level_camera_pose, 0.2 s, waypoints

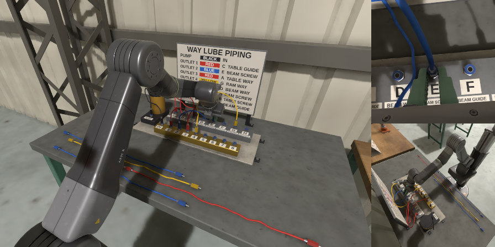R 137 488 827, 24 84 50, 90 1 -45, 13. Base. Camera 1356, 0 53 85, 100 0 0
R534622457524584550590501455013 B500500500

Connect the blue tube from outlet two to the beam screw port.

R534622456524583550590501455024
